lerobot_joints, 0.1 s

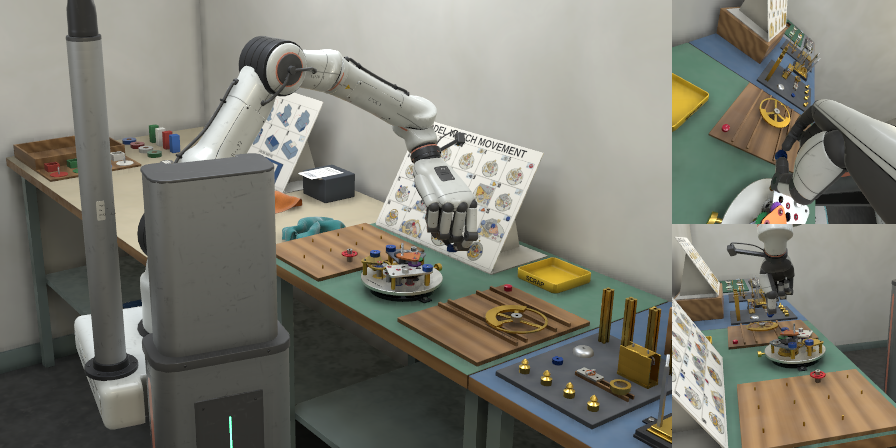R joints 71 32 86 -64 91 90, 128 -599 117, 0 2 -100, -100 -10 0, 5, tips 24 47 155, 25 84 157, 9 64 89, -14 61 80, -31 59 73. Torso joints 519. Base. Camera -1591 372 872, 87 -36 -34, -38 -92 0
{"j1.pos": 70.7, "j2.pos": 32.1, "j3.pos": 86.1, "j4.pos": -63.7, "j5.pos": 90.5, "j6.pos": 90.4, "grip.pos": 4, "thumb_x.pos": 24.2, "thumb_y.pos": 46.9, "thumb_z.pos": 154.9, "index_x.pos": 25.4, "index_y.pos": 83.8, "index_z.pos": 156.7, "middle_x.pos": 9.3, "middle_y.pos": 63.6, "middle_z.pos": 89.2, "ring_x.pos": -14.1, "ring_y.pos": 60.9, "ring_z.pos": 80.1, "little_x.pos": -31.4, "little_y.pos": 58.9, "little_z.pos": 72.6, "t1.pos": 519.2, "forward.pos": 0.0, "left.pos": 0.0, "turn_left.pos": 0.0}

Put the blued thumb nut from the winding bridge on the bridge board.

{"j1.pos": 74.7, "j2.pos": 35.0, "j3.pos": 86.4, "j4.pos": -63.7, "j5.pos": 81.1, "j6.pos": 90.3, "grip.pos": 0, "thumb_x.pos": 24.9, "thumb_y.pos": 53.0, "thumb_z.pos": 152.5, "index_x.pos": 26.5, "index_y.pos": 78.7, "index_z.pos": 154.2, "middle_x.pos": 9.3, "middle_y.pos": 63.6, "middle_z.pos": 89.1, "ring_x.pos": -14.3, "ring_y.pos": 60.5, "ring_z.pos": 80.3, "little_x.pos": -30.8, "little_y.pos": 58.5, "little_z.pos": 73.3, "t1.pos": 519.2, "forward.pos": 0.2, "left.pos": 0.1, "turn_left.pos": 0.0}
